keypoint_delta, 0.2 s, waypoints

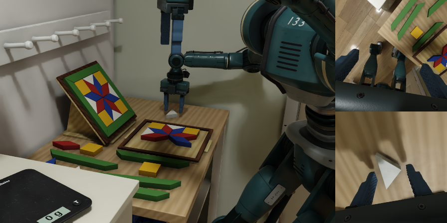R 47 533 1480, 0 100 0, 94 1 -34, 53. L 12 153 859, 0 100 0, -20 0 98, 110. Base. Camera 567, 1 35 94, 100 -4 0

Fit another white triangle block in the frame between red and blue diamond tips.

R499508501502500500502499500 L500500500 B500500500
